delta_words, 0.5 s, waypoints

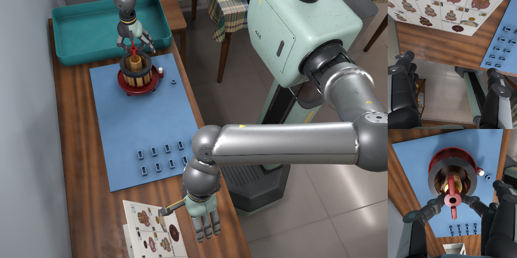R -203 958 908, 0 100 -1, 98 0 21, 23, tips 0 -21 144, 23 77 145, 0 20 146, -23 79 145. L 41 836 234, 0 100 0, -40 0 92, 126, tips 0 76 145, 23 -74 147, 0 -74 147, -23 -74 147. Base. Camera 1183, 4 87 49, 100 -4 0

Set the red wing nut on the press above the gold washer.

R down 9 near 2 tipaway 1 tipright 1 close 14t500516494i500500500m500476490r500500500 L right 1 B500500500
